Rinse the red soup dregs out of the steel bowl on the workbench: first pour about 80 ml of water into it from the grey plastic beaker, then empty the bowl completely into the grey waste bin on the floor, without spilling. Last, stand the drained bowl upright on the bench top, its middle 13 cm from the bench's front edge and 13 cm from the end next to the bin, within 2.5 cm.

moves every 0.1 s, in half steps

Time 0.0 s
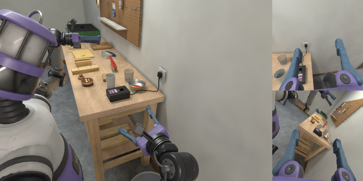C532 R503594354454513588579460547100e510652262 L456558463597507523524462411100e380625480

hold
L499508506501498503500
L499522517499496506500
L497540531499494513500
L496558544499492517500
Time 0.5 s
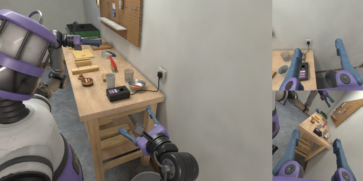C532 R503594354454513588579460547100e510652262 L456564468595514526530463412100e381629479

L496570553499490522500
L497576557498488523500
L496580559498488523500
L495580561500488526500
L493580560500486526500
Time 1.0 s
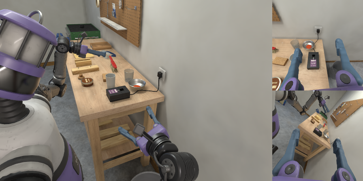C532 R503594354454513588579460547100e510652262 L454586485587535536546471416100e379641474

L493578560498486523500e488530482
L493578560498488523500e488526484
L494580559500488526500e464510487
L494580559500486526500e452498490
L493578560498486523500
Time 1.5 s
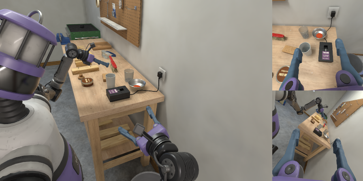C532 R503594354454513588579460547100e510652262 L452608502571554545562483423100e372646469

L493578560498488523500
L494578559500488524500
L493574556500488524500
L493568551499490522500
L494556543499490517500
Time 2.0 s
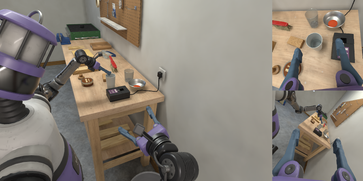C532 R503594354454513588579460547100e510652262 L450629517553568551572496430100e366646468

L496542533499492513500
L498524519500496509500
hold
hold
L500502500
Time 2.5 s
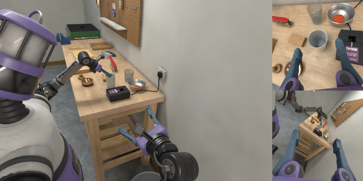C532 R503594354454513588579460547100e510652262 L450633521548571552574500432100e365644469

L507514505
L512530512e508516492
L518546519
L523558523
L524560524
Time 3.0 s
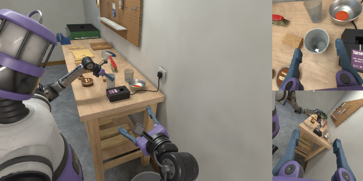C532 R503594354454513588579460547100e510652262 L454645525548571552574500432100e367648467

L523556523e492494503
L521546522e490488507
L516536518
L512524512
L508514508
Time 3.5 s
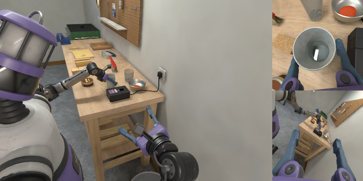C532 R503594354454513588579460547100e510652262 L459655530548571552574500432100e367647467

L505506504
hold
hold
L498500499500500500470
hold
L500500500
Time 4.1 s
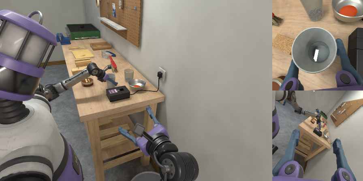C532 R503594354454513588579460547100e510652262 L459656531548571552574500432098e367647467

hold
hold
hold
L500498500
L500484500500500500494
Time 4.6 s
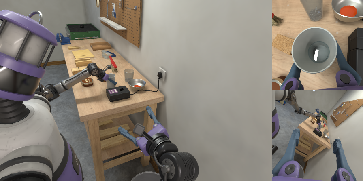C532 R503594354454513588579460547100e510652262 L459656531548571552574500432075e367647468

L500466500
L500450500
L500440500
L500448500
L500460500e509486508
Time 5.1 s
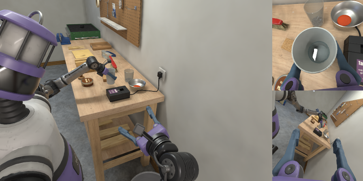C532 R503594354454513588579460547100e510652262 L459644531548571552574500432075e368641472

L500478500e507496503
hold
hold
hold
L514494493495500498500
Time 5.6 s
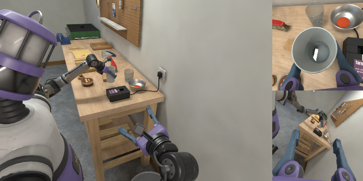C532 R503594354454513588579460547100e510652262 L459641531548571552574500432075e369640472

L532490486488500497500
L551488479483500495500
L567486472477502492500
L583482464474502491500e587502510
L593480458469502491500e603504504
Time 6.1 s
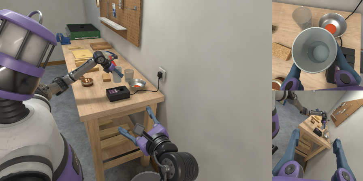C532 R503594354454513588579460547100e510652262 L475638524552576538573483433075e385638476

L598484456467502490500
L600490456468502488500
L599504458468502488500
L595516459467502490500
L586524463469500491500
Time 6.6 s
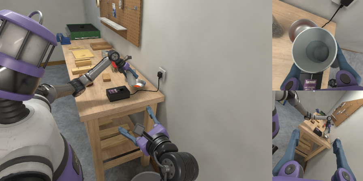C532 R503594354454513588579460547100e510652262 L503638513560579512569456442075e411638473

L575528468470500489500
L558528473472500490500
L539524480473500492500
L523512486474500491500
L512504492474500491500
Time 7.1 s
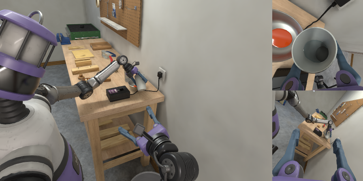C532 R503594354454513588579460547100e510652262 L518644506567574490564436457075e423639468

L504500495475500493500
L501496498476500494500
L498494499478500495500
L498494499481500494500
L500496500485500495500
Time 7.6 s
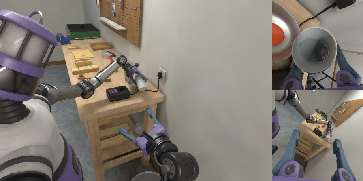C532 R503594354454513588579460547100e510652262 L518644505572565475559424472075e425637468

L500498500486500496500
L501498498486500496500
L500500500486500496500
L499498502488500497500
L500498500488500497500
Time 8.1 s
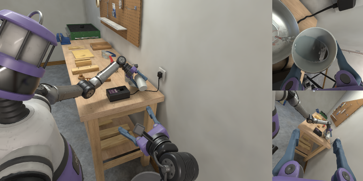C532 R503594354454513588579460547100e510652262 L518643505574559466556419482075e426636468

L500500500488500497500
L499500502486500496500
L499500502488500497500
L499502502490500498500
hold
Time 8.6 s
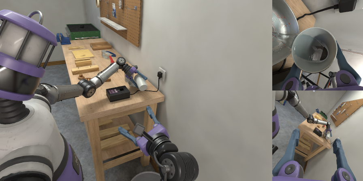C532 R503594354454513588579460547100e510652262 L518644506575552460554416492075e428635468

L498500499496500498500
hold
hold
hold
hold
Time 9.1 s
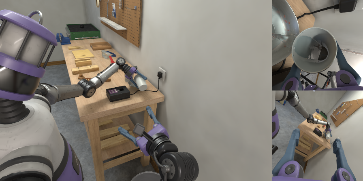C532 R503594354454513588579460547100e510652262 L518644506576551459553415493075e428635468

hold
hold
hold
hold
L500500500505500502500
